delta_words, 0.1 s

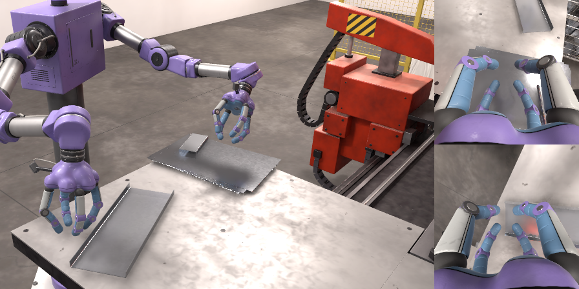R -355 778 1039, -4 97 -22, 84 16 52, 46, tips 0 -33 179, 32 0 178, 0 33 179, -32 -1 178. L 64 765 1597, -31 64 -70, -79 -59 -18, 56, tips 0 38 179, 37 0 179, 0 -38 179, -38 0 178. Camera 898, 2 45 89, 100 -4 0

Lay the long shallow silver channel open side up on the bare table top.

R up 16 tipaway 0 open 1t500500499i501500500m500500500r500500500 L right 0 open 1t500500500i500500500m500500500r499500500
